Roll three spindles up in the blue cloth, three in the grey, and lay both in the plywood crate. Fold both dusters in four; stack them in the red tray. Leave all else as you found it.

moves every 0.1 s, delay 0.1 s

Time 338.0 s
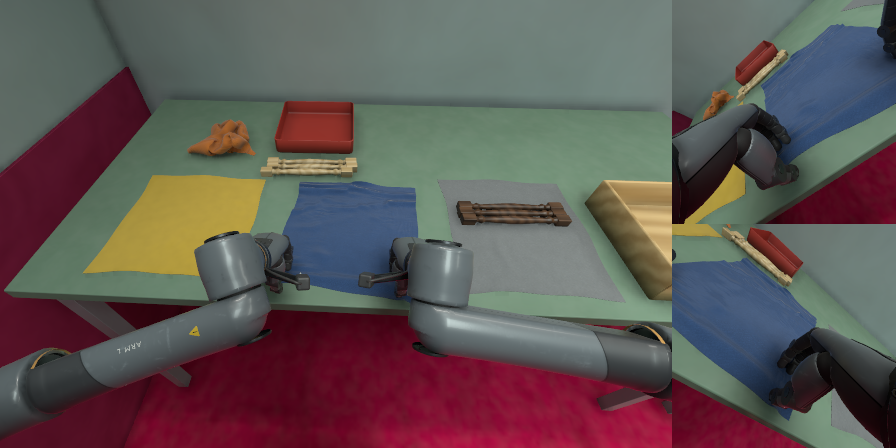C549 R531629328501600501509499600033t517521624i526571625m506571625r485571621e612585268 L474629330500600501492501400033t516478624i526429624m506429624r485429621e393597260 E500549

R509486508t500501500 L502482518
R506491505t500502500 L502489512
hold
hold
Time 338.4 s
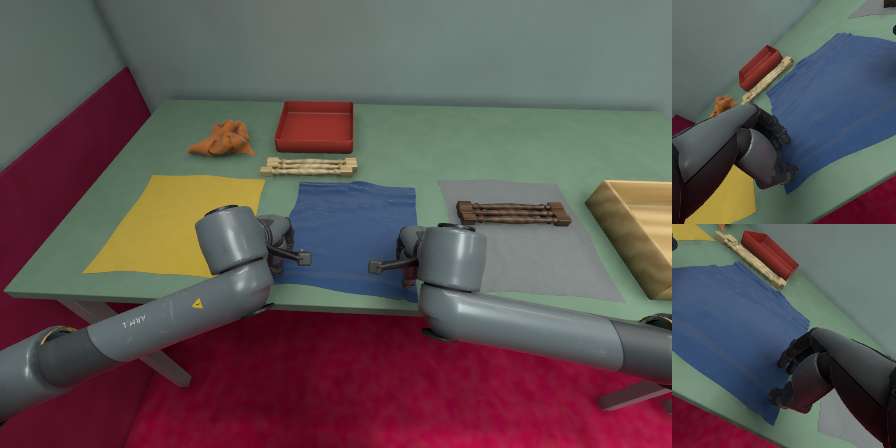C549 R534625331501600501509499600033t517522624i526571625m506571625r485571621e614582267 L474624336500600501492501400032t517478624i526429624m506429624r485429621e395596265 E500549

R501498500 L500498503t500501500i500499500m500499500r500499500
R507493504 L501491518500499499500t500506500i501494500m500494500r499494500
R514488507500499501500 L502484533t500512500i501488500m500488500r499488500
R518488507 L504483542t500516500i501484500m500484500r499486500
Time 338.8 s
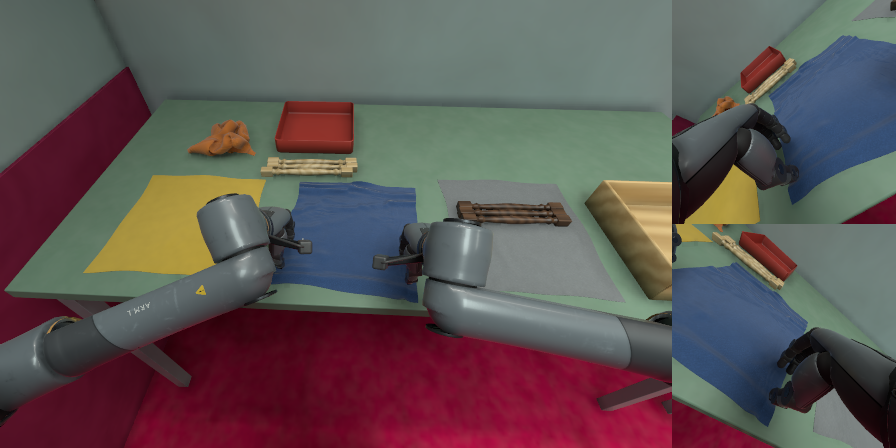C549 R536622332500600501509499600032t517522624i526571625m506571625r485571621e615580267 L474621341501600501492501400039t517481624i526425624m506425625r485425621e396596268 E500549

R518491506 L504486544t500513500i501487500m500487500r499487500
R517493504499500500500 L504489545e516490528
R515494503 L505493546501499500500e517489527
R514496503 L505497546
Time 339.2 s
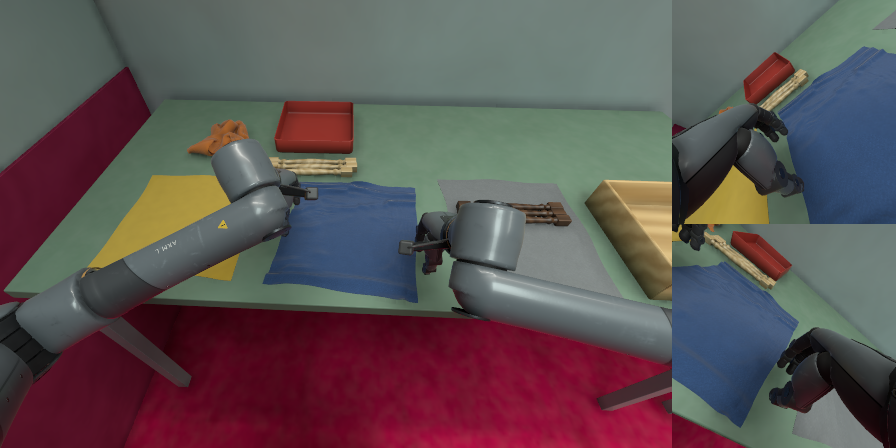C549 R543618334500600500508500600032t517522624i526571625m506571625r485571621e620573263 L476615361500600501493501400069t516496624i527411625m506410625r484410621e403592280 E500549

R514497502 L506500546501499499500
R513498501 L506501547
R512498500 L506502547
R512499500 L506503547501499500500
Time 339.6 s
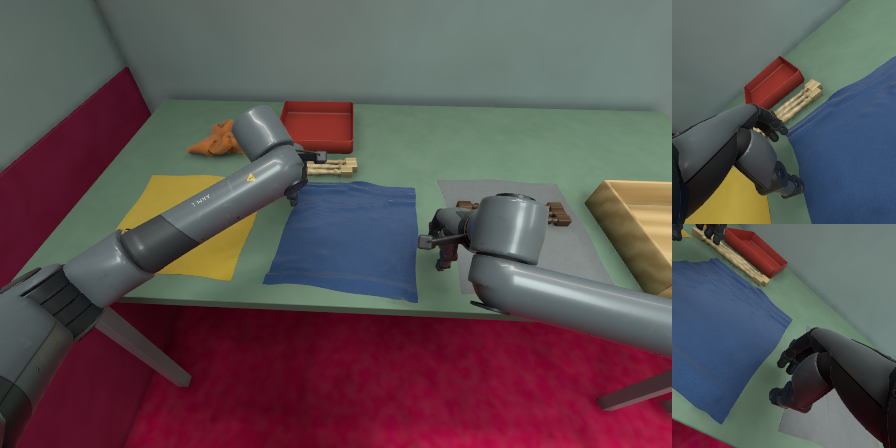C549 R549617335500600500508500600032t517522624i526571625m506571625r485571621e623568259 L479615381501600501494501400070t516496624i527410625m506410625r484410621e413588291 E500549

R512499501e505485493 L506503547
R511499501e505486493 L506505546
R511499500 L505507545
R510499500 L505510540
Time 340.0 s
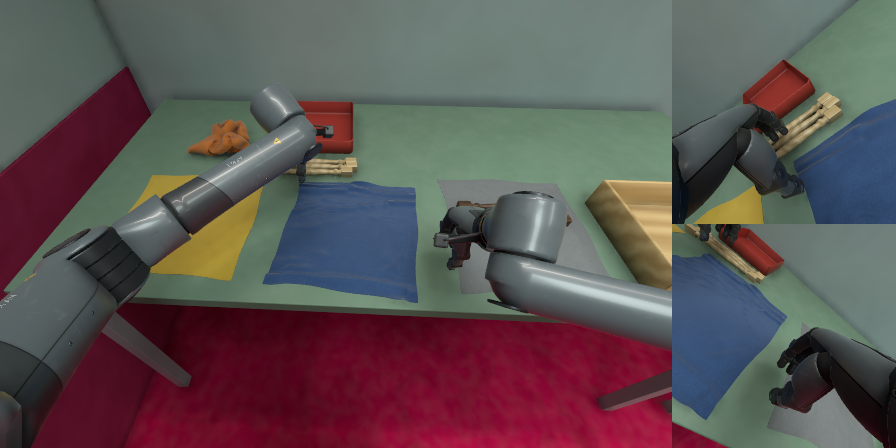C549 R554617335500600500508500600032t517522624i526571625m506571625r485571621e625563255 L481617401500600500495500400070t516496624i527410625m506410625r484410621e426581301 E500549

R508499500 L504511534
R505500500 L503509524
R502500499 L501506514
R501500499 L500504506
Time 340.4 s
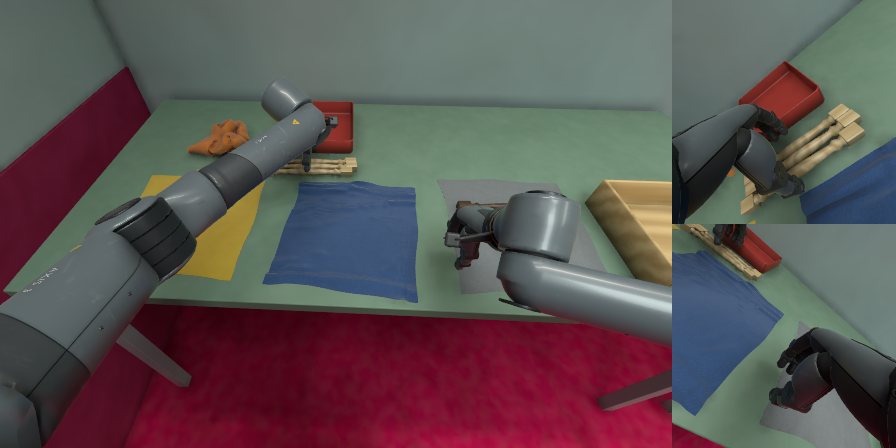C549 R557617335500600500508500600032t517522624i526571625m506571625r485571621e626559253 L482620414500600501495501400070t516496624i527410625m506410625r484410621e442574307 E500549

hold
hold
hold
L500504500500499500500t500502500i500499500m500498500r500499500
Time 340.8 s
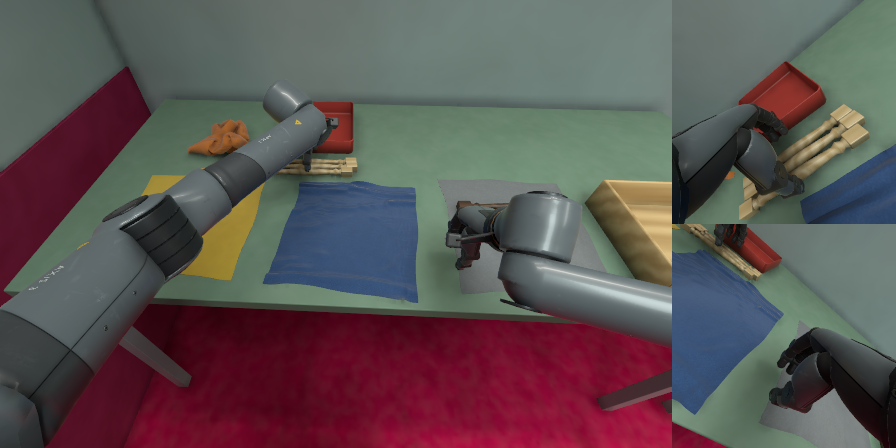C549 R557617335500600500508500600032t517522624i526571625m506571625r485571621e626559252 L482621415500600502495502400070t516496624i527410625m506410625r484410621e444573307 E500549

L500507500
L500508499500499500500i500499500m500499500
L499508499
L499508499500499500500
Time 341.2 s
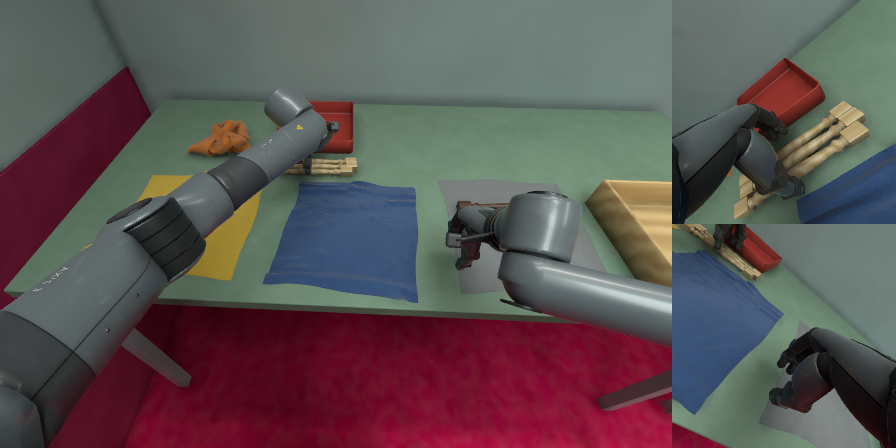C549 R557617335500600500508500600032t517522624i526571625m506571625r485571621e626559252 L482624415500600502496502400073t516498624i528409625m506408625r483409621e445574307 E500549

L500507500
L500504500500499500500
hold
hold
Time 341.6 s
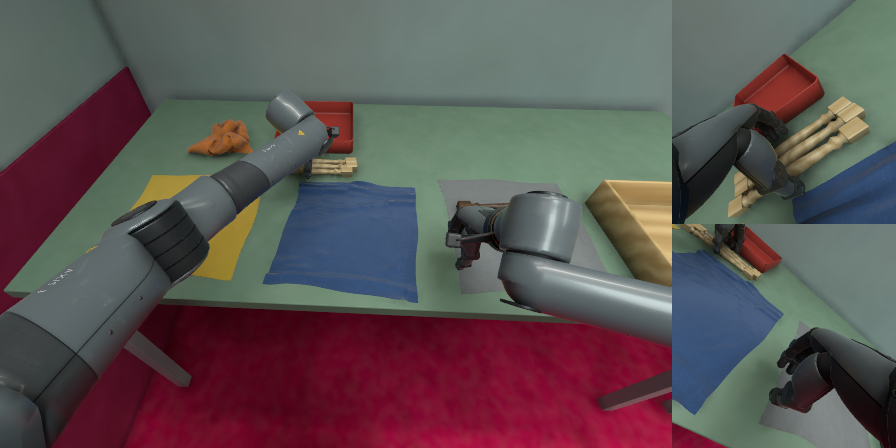C549 R557617335500600500508500600032t517522624i526571625m506571625r485571621e626559252 L482626415500600501498502400073t516498624i528409625m506408625r483409621e446575306 E500549

L500500500
L500502500
L500503500
L500503500
L500503500
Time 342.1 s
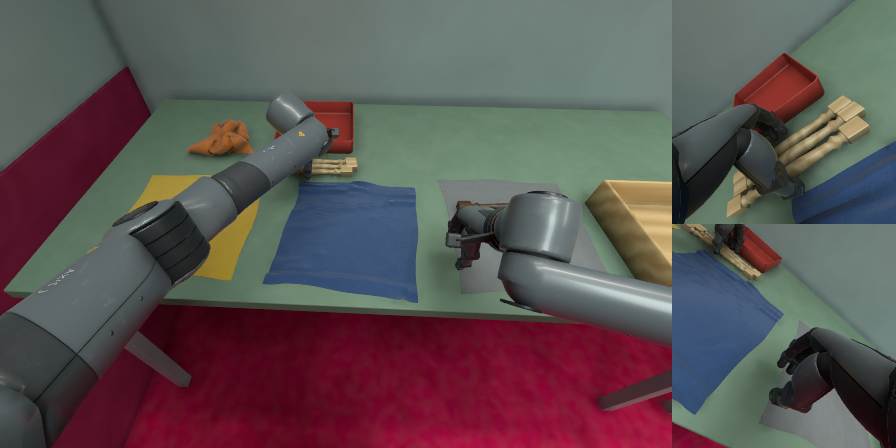C549 R557617335500600500508500600032t517522624i526571625m506571625r485571621e626559252 L482627415500600502498502400073t516498624i528409625m506408625r483409621e446575306 E500549

L500503499
L500503499
L500503500
hold
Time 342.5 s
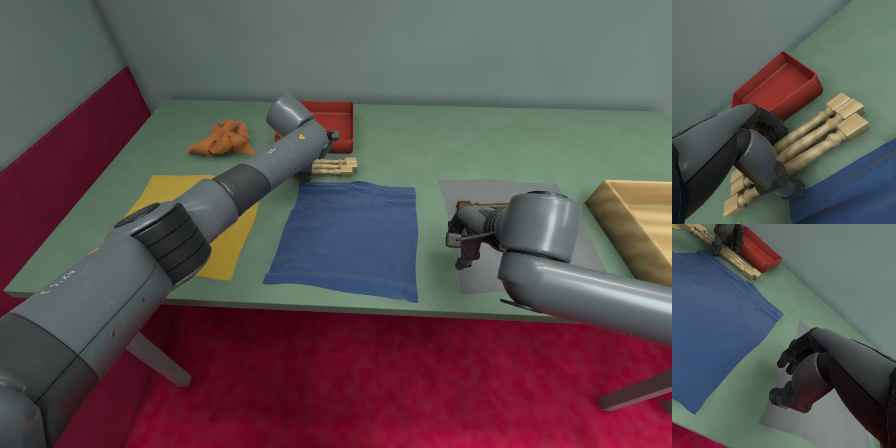C549 R557617335500600500508500600032t517522624i526571625m506571625r485571621e626559252 L482628415500600501498501400073t516498624i528409625m506408625r483409621e447576306 E500549

hold
L500500500
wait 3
Lt500495500i499506500m500505500r500504500
hold
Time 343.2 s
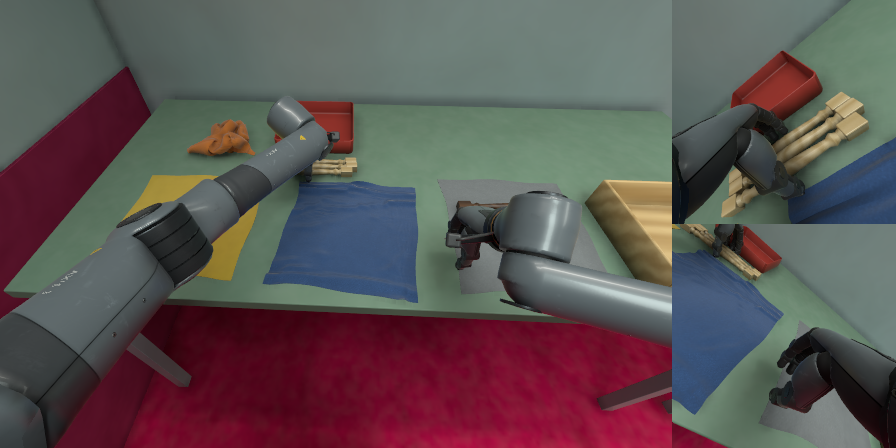C549 R557617335500600500508500600032t517522624i526571625m506571625r485571621e626559252 L482629415500600502498502400072t516498624i528409625m506409625r483409621e447576306 E500549

Li499506500m500505500r500505500
Lt500496500i499505500m500505500r500505500
Lt500496500i499505500m500505500r500505500
Lt500496500i500505500m500505500r500505500
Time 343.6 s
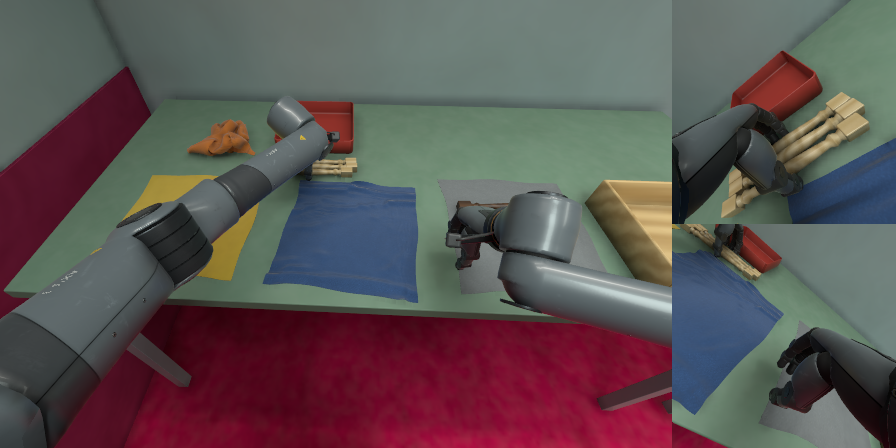C549 R557617335500600500508500600032t517522624i526571625m506571625r485571621e626559252 L482629415500600502498502400060t516492624i527417625m506416625r484415621e447576306 E500549

Lt500501500i500500501m500505500r500505500
Lt501500500i500501500m500501500r501506500
Lt501494500i500503500m500501500r500501500
Lt501489499i500505499m500501499r500502500
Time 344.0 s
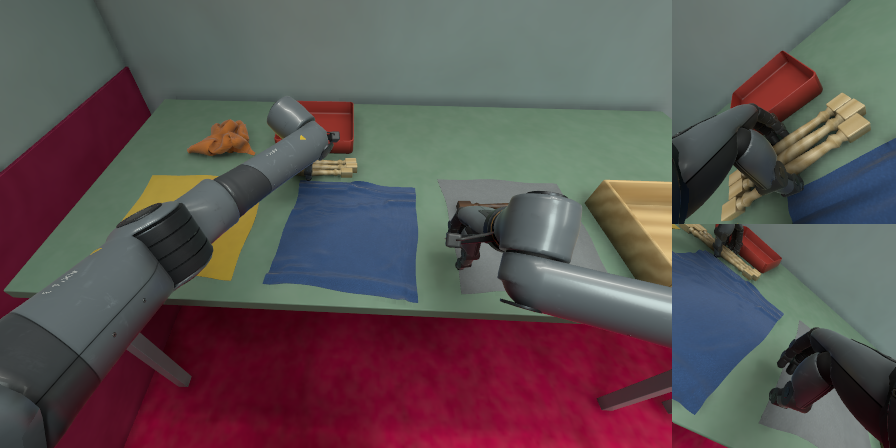C549 R557617335500600500508500600032t517522624i526571625m506571625r485571621e626559252 L482629415500600502497502400058t517494624i527419625m506419625r485420621e447576306 E500549

Lt500484499i499507499m500503499
Lt500485499i499508499m500504499
Lt500485499i499509499
hold
Lm500505499
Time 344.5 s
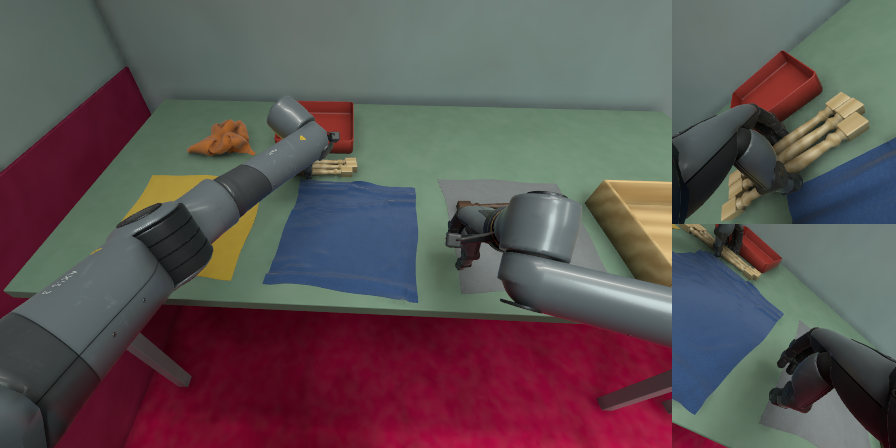C549 R557617335500600500508500600032t517522624i526571625m506571625r485571621e626559252 L482629415500600501498501400055t517491623i527420624m506419625r484420621e447576306 E500549

hold
hold
hold
Lm500504500
hold
hold
Lt501484499
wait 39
L500498500
L500497500
L500495500
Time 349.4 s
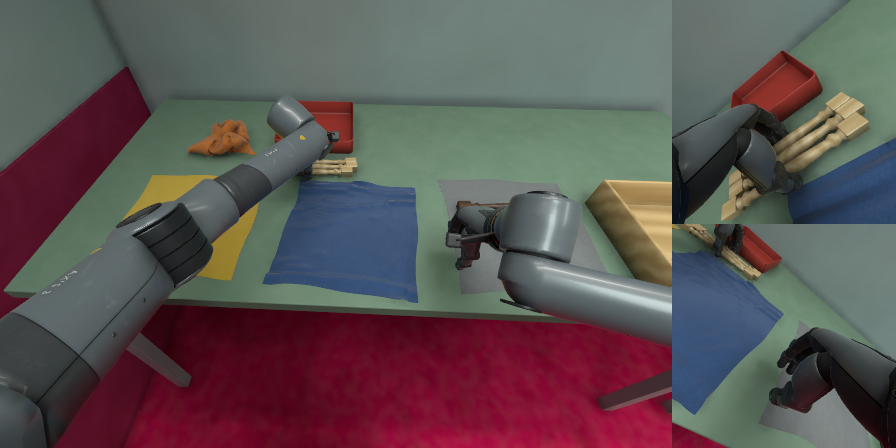C549 R557617335500600500508500600032t517522624i526571625m506571625r485571621e626559252 L482629415500600501498501400055t517491623i527419624m506419625r484420621e447576306 E500549

L500493500
L500492500
L500492500
L500492499
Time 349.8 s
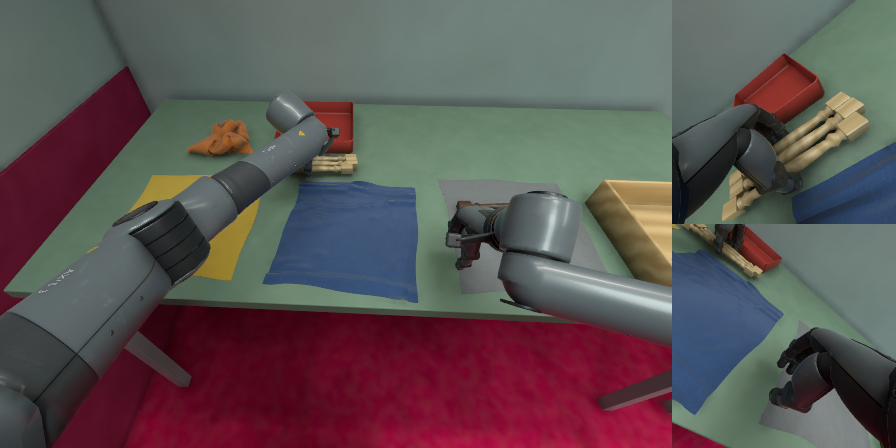C549 R557617335500600500508500600032t517522624i526571625m506571625r485571621e626559252 L482626415500600502498502400055t517491623i527419624m506419625r484420621e446575306 E500549

L500492499
L499495500
hold
L500499500
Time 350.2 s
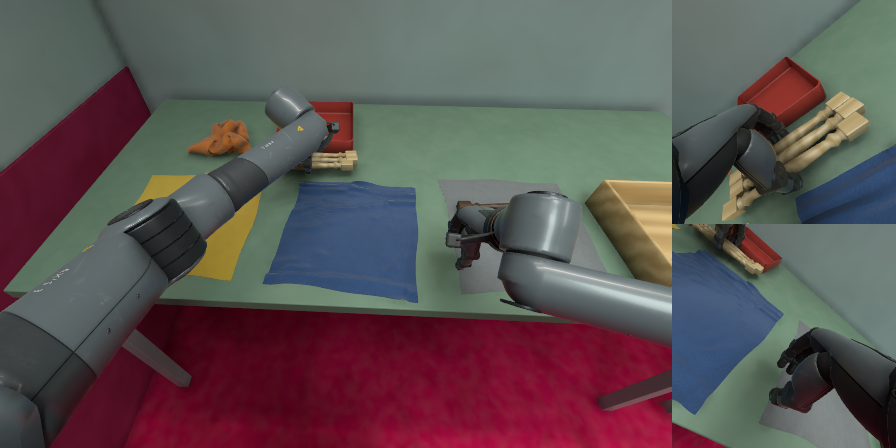C549 R557617335500600500508500600032t517522624i526571625m506571625r485571621e626559252 L482624415500600502498502400055t517491623i527419624m506419625r484420621e445575307 E500549

hold
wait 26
L501498496
L503497492
L505496485500501500500e481506498
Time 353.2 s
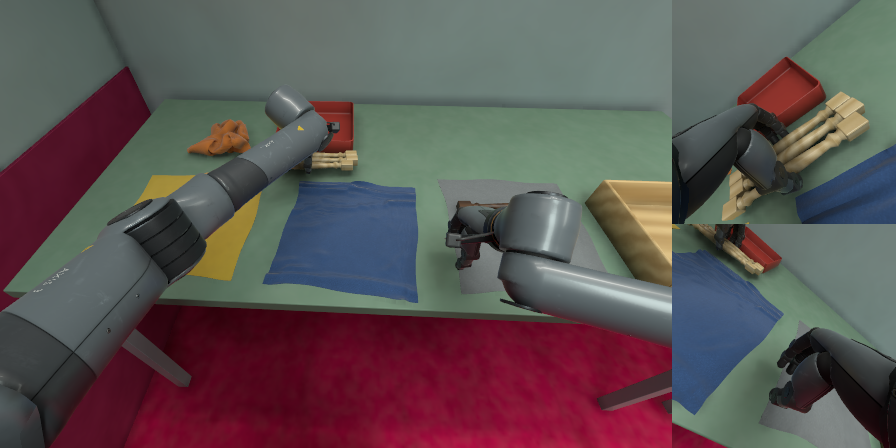C549 R557617335500600500508500600032t517522624i526571625m506571625r485571621e626559252 L483623415500600501498501400055t517491623i527419624m506419625r484420621e445575306 E500549

L508494479500502500500e477509495
L510494473500502500500r500502499
L512494469499502500500
L513495468499502500500
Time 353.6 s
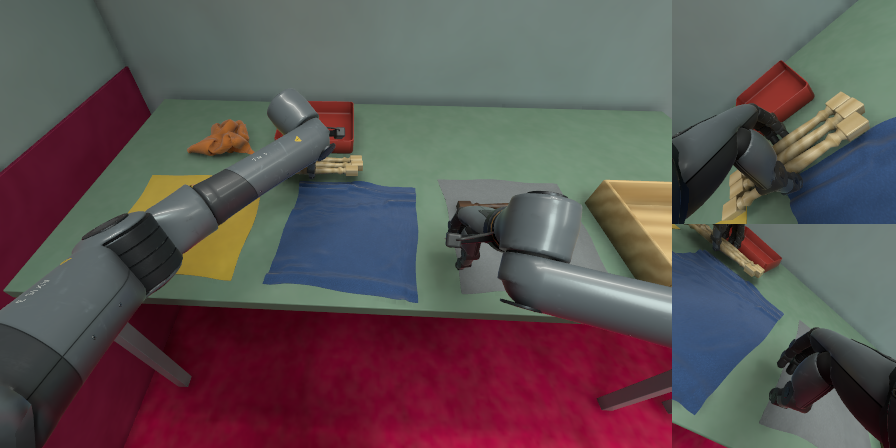C549 R557617335500600500508500600032t517522624i526571625m506571625r485571621e626559252 L486622406500600502495502400055t517491623i527419624m506419625r484420621e436579304 E500549

L513497468500502500500r500502500
L514499468500503500500
L514500468499503500500
L514500468
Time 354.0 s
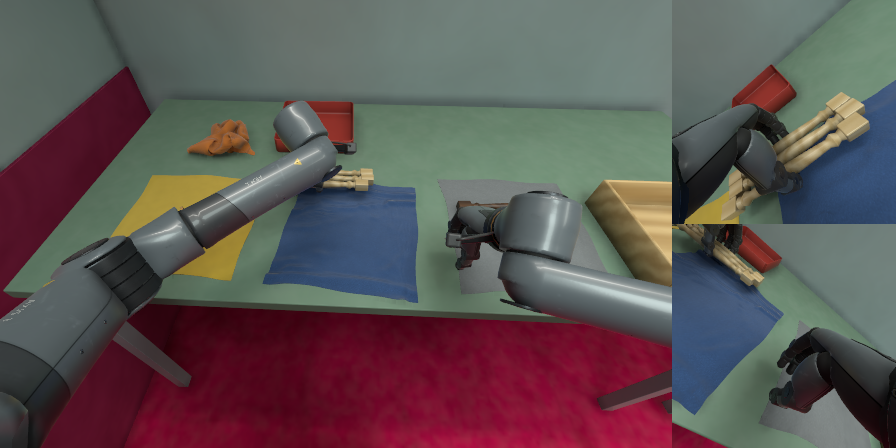C549 R557617335500600500508500600032t517522624i526571625m506571625r485571621e626559252 L492620392500600502492502400055t517491623i527419624m506419625r484419621e429586299 E500549

L514499468499502500500e491507493
L514499468499503500500
L513500468m500505499
L513500468500502500500
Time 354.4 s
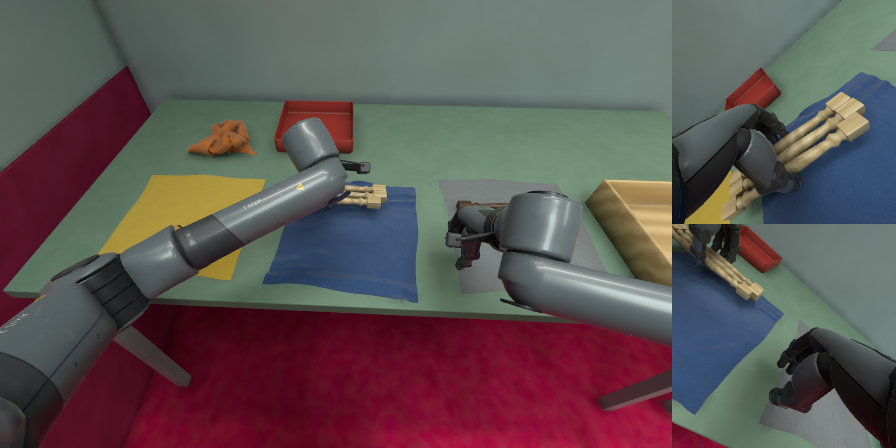C549 R557617335500600500508500600032t517522624i526571625m506571625r485571621e626559252 L498620378500600501488501401055t517491623i527419624m506419625r484419621e425589296 E500549

L514501468500503500500
L513503470
L511507473499501500500
L509510478499501500500
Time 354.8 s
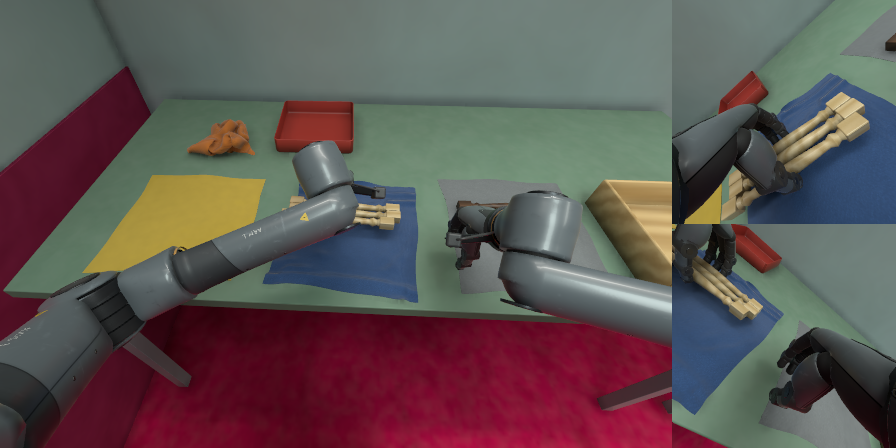C549 R557617335500600500508500600032t517522624i526571625m506571625r485571621e626559252 L504621364501600502485502401055t517491623i527419624m506419625r484420621e424594292 E500549

L507511483
L504510489
L502507494
L501504497
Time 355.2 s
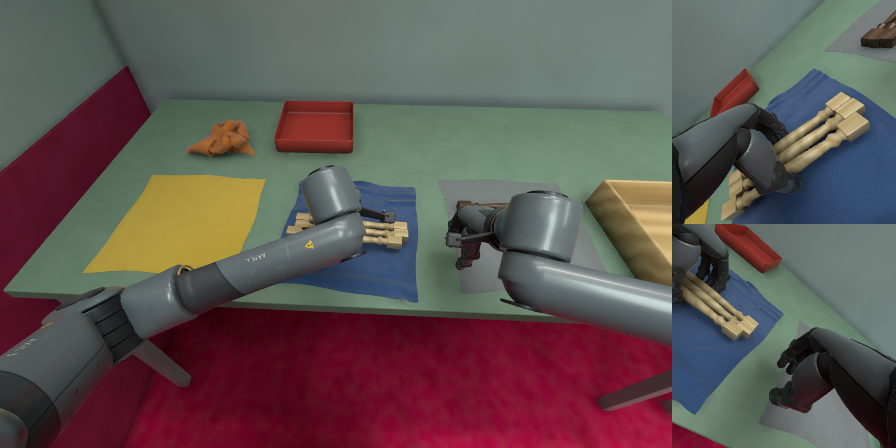C549 R557617335500600500508500600032t517522624i526571625m506571625r485571621e626559252 L507626356501600501485501401055t517491623i527419624m506419625r484420621e424597289 E500549

hold
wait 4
L500500500
L500501500
L500502500
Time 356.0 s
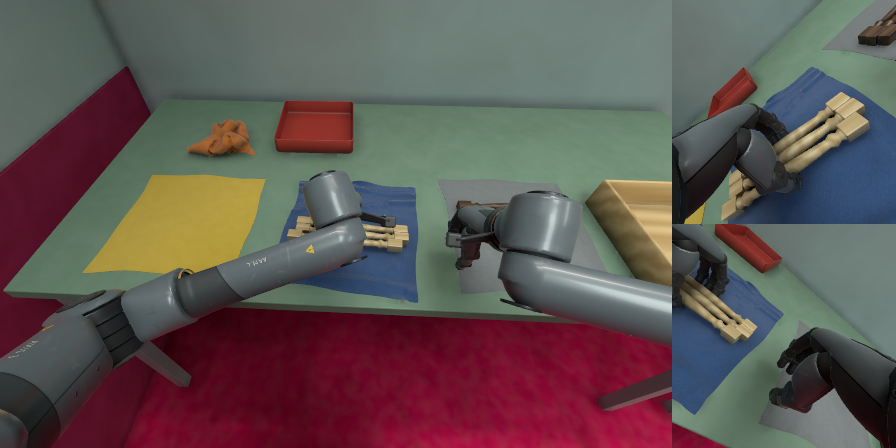C549 R557617335500600500508500600032t517522624i526571625m506571625r485571621e626559252 L507627356501600501485501401055t517491623i527419624m506419625r484420621e424598288 E500549

hold
L500501500
L500501500
L500502499
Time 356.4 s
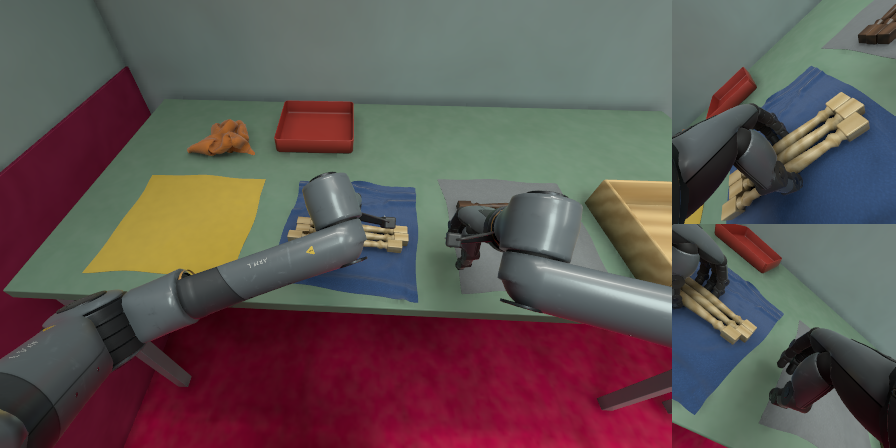C549 R557617335500600500508500600032t517522624i526571625m506571625r485571621e626559252 L507628356501600501485501401055t517491623i527419624m506419625r484420621e424598288 E500549

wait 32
L500500500
hold
L500500500
hold
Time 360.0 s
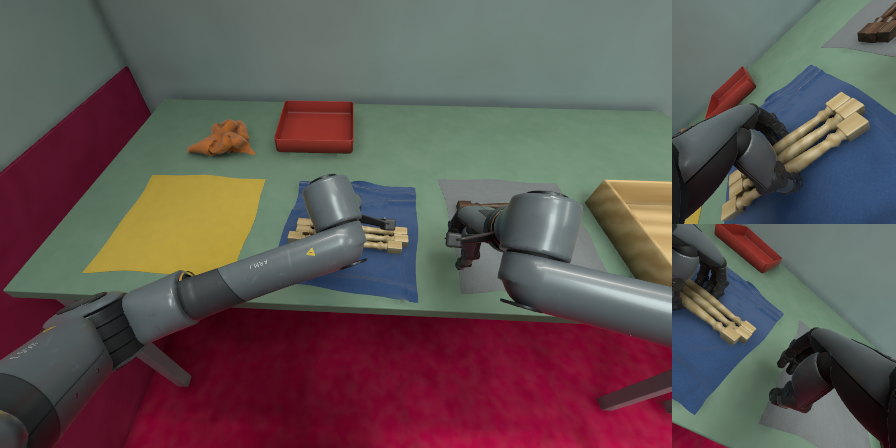C549 R557617335500600500508500600032t517522624i526571625m506571625r485571621e626559252 L507629356501600501485501401055t517491623i527419624m506419625r484420621e424598288 E500549

L500500500
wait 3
Lt501485499m500504499
Lt500493500i500504500m500502500r500501500
Lt500501500i500499500m500500501r500499500
Lm500499500
Lt500501500i500498500m500498500r500498500
Lt500502500i500498500m500498499r500497500
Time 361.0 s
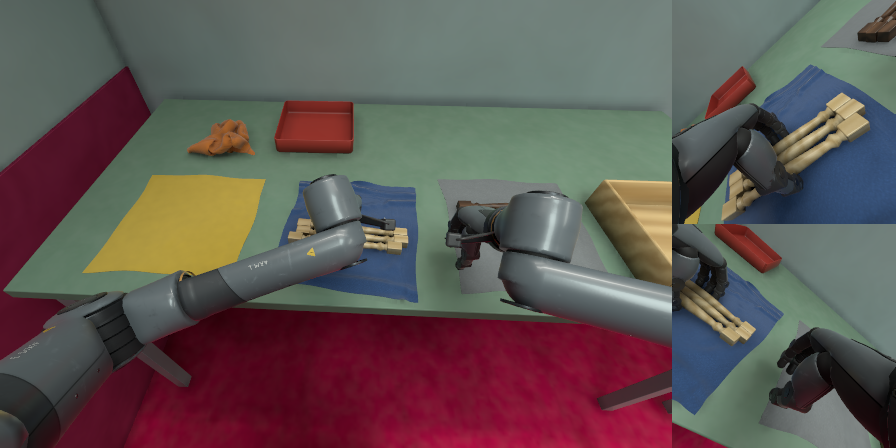C549 R557617335500600500508500600032t517522624i526571625m506571625r485571621e626559252 L507629356501600501485501401058t517493623i527418625m506418625r484419621e424598288 E500549

Lt500503500i500497500m500497500r500496500
Lt500503500i500495500m500495500r500495500
Lt500501500
Lt500499500
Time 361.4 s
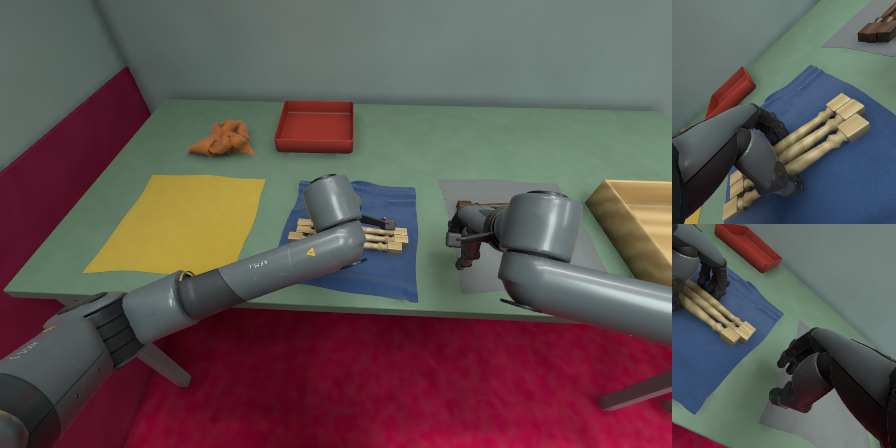C549 R557617335500600500508500600032t517522624i526571625m506571625r485571621e626559252 L507629356501600501485501401066t516496623i527414625m506414625r484414621e424598288 E500549

Lr500499500
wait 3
L499494500e498495503
L499488500
L500484500
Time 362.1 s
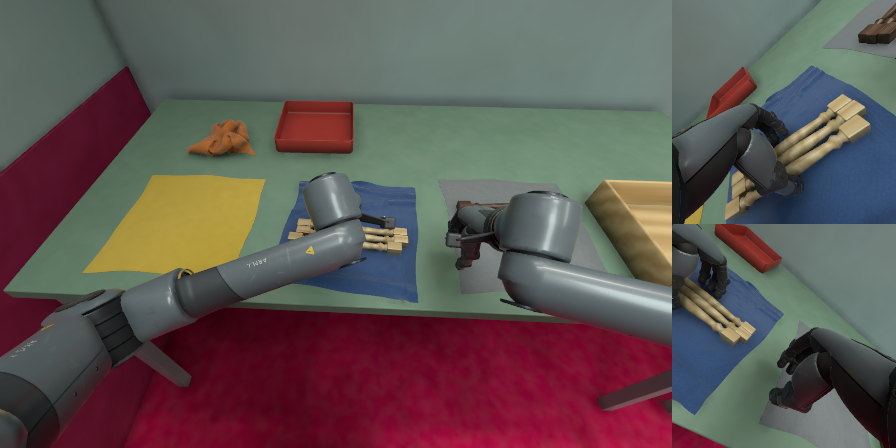C549 R557617335500600500508500600032t517522624i526571625m506571625r485571621e626559252 L507627356501600501485501401066t517495623i527412625m506412625r484412621e423598288 E500549

L501484499
L501490499
L500497500
hold
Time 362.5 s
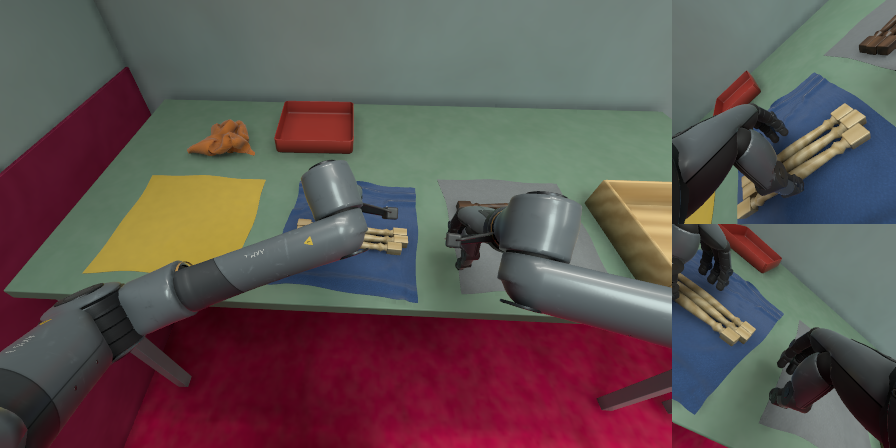C549 R557617335500600500508500600032t517522624i526571625m506571625r485571621e626559252 L507622356501600501485501401066t517495623i527412625m506412625r484412621e424596290 E500549

hold
R499500500t500501500i500499500m500499500r500499500 L497499499t500494500i499506500m500506500r500505500
R497500499 L494498497t500488500i499511500m500511500r501511500
R495501498 L488496494t500488500i499512500m500512500r501512500
R493502497 L483495492t500489500i499512500m500512500r501512500
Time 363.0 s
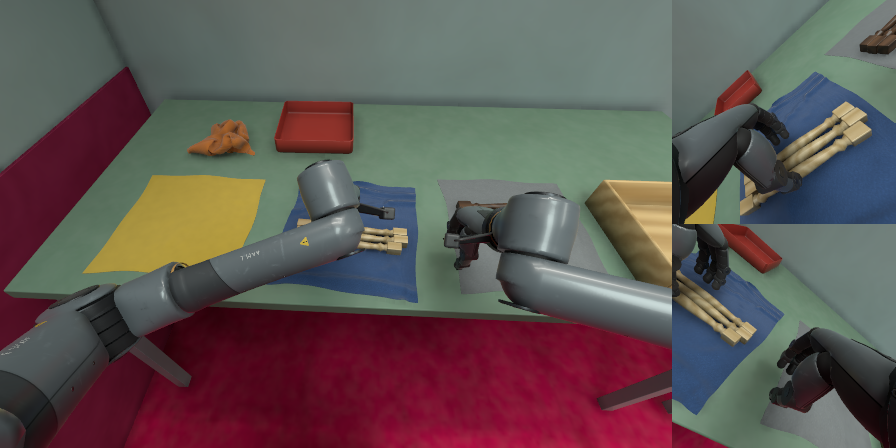C549 R556617335500600500508500600031t517523624i526570625m506570625r485570621e626560253 L505622355501600501485501401050t517487624i527420625m506420625r484420621e422596289 E500549

R490503496 L479494490t500492500i500505500m500505500r500505500
R488503495500501500500 L476495488t500498500i500504500m500504500r500504500
R485504495 L476496486t500498500i500502500r500502500
R483505494500501500500 L476498486500500501500
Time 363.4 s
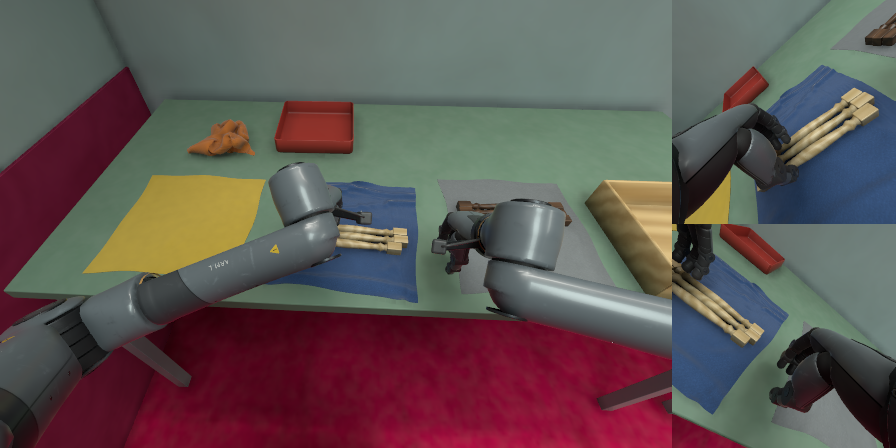C549 R552618333500600500509500600031t517523624i526570625m506570625r485570621e625564255 L496620350501600501485501401034t517479624i526429625m506429625r485428621e415597285 E500549

R480504494 L477500485t501494499i500504499m500503499e478497485
R477505493501502500500 L477501484t500499500i500501500m500501500e477497484
R476505492501502499500 L477502484t500499500i500499500
R476505492500502499500 L478503484500499500500t500501500
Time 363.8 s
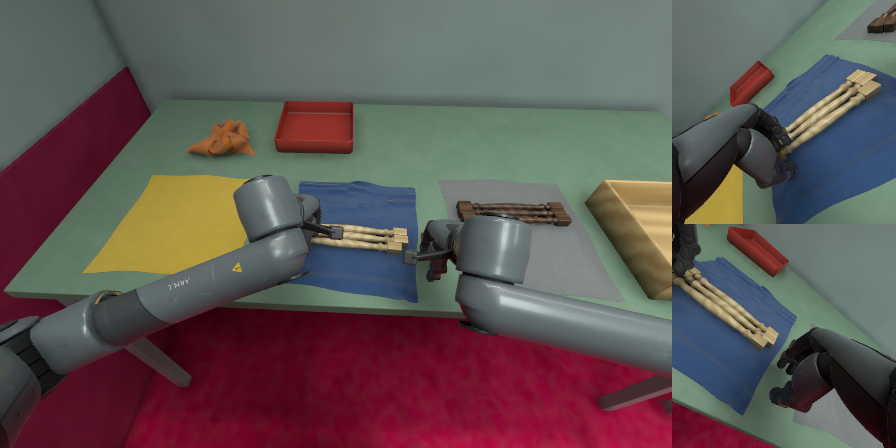C549 R543620330500600501511499599030t517523624i526570625m506570625r485570621e621572260 L485619343500600501485501401028t517476623i526431624m506431624r485429621e405596278 E500549

R477506493500502500500 L480505484i500499500
R479508494500502500500 L482508485
R483510494 L485511488
R487509495 L489513491
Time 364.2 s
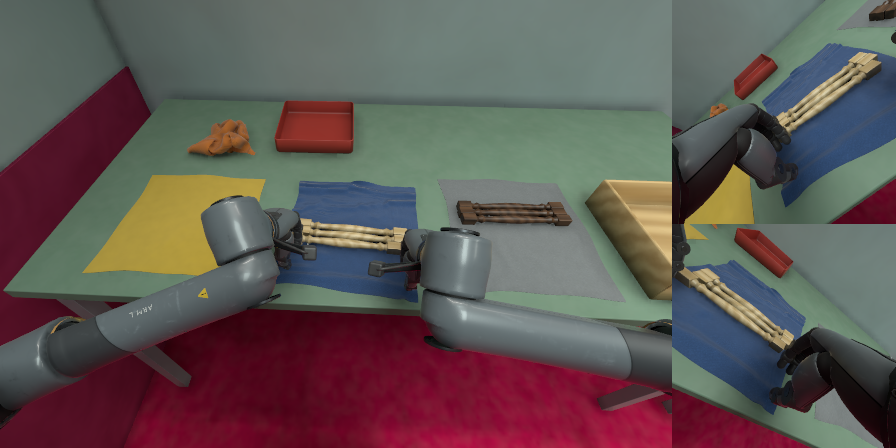C549 R533623327500600501514499599030t517523624i526570625m506570625r485570621e615582266 L477622337501600502485502401030t517476623i526430624m506430625r485429621e397596268 E500549

R493507497 L493511493
R497505498 L497507496500499501500
L499504498
L500501500
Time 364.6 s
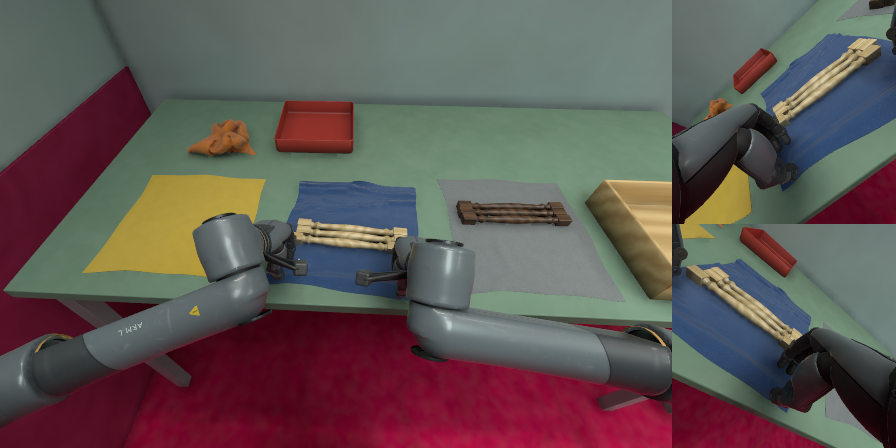C549 R530626326500600501514499599030t517523624i526570625m506570625r485570621e612586268 L474626334500600502486501401030t517476623i526430624m506430625r485429621e394596263 E500549

R500500500
hold
R500501500 L500500500
R500503501 L500503501
R500505501 L500506501
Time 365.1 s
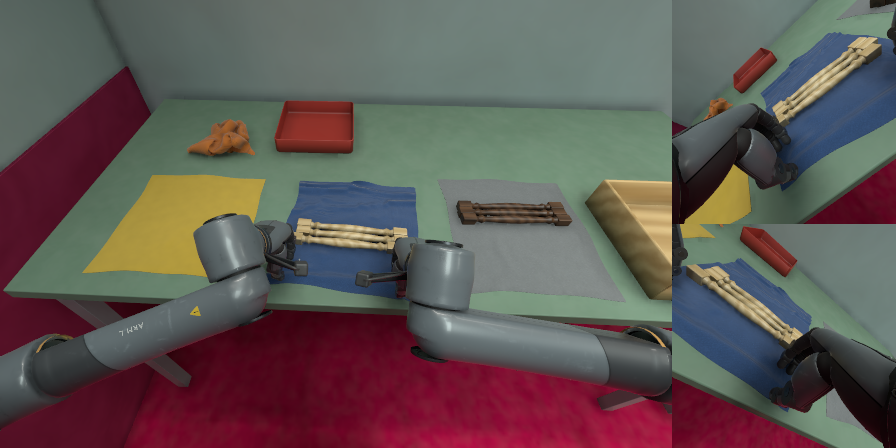C549 R530627326500600501514499599030t517523624i526570625m506570625r485570621e612586267 L474626334500600502486501401030t517476623i526430624m506430625r485429621e394596263 E500549

R500506501 L500506501
R500506501 L500506501500500499500
R500507501 L500507501
R500507501 L500507501
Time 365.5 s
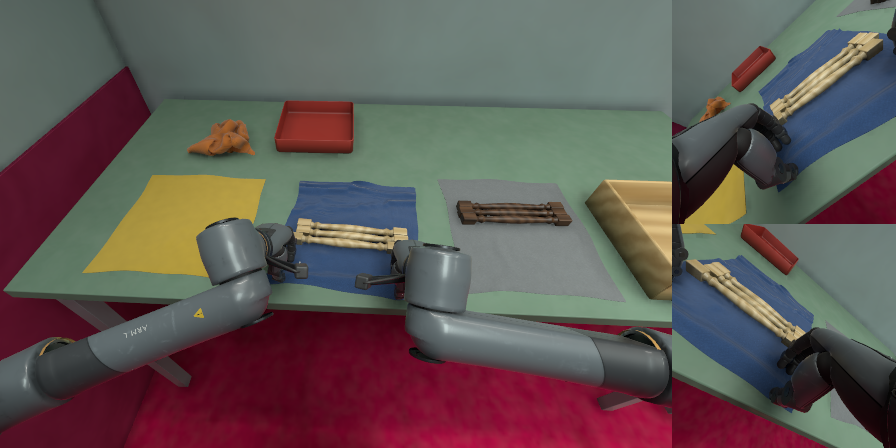C549 R530629326500600501514499599031t517523624i526570625m506570625r485570621e611587267 L474629335500600501486501401030t517476623i526430624m506430625r485429621e394597262 E500549

R501506501 L500506501
R501505501
L500505501t500500501m500499500
R501504501t500501500
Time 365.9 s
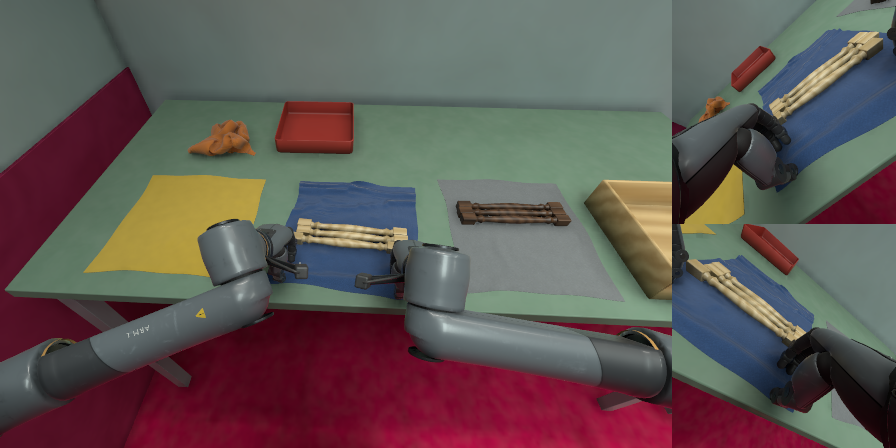C549 R530629327500600501514499599031t517523624i526570625m506570625r485570621e611587268 L474630336501600502486502401030t517477623i526430624m506431625r485429621e394597263 E500549

R501503501
L500504501
R500503501500500500500
hold
L499504500
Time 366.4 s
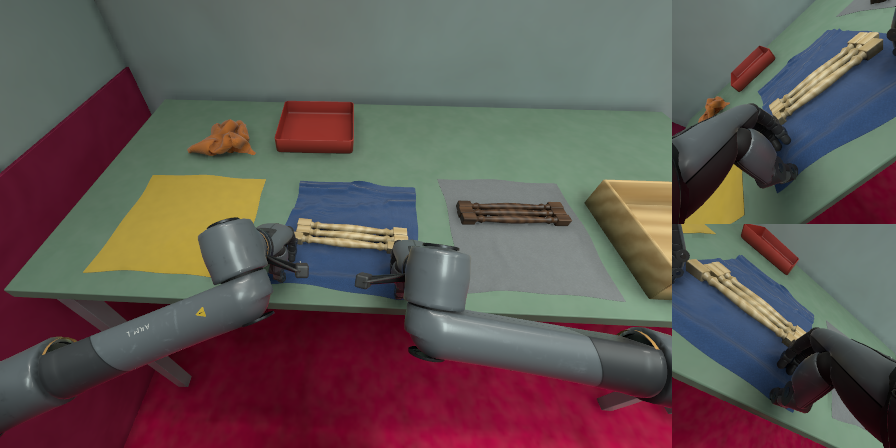C549 R530629327500600501514499599031t516523624i526570625m506570625r485570621e611587267 L475630336501600501486501401031t516477624i526430624m506430625r485429621e394597263 E500549

Rt501502500 Lt501499500
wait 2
R501503501 Lt501500500
R501503501499500500500 L500504501499500500500
L500504501498500500500
hold
Lt502499500
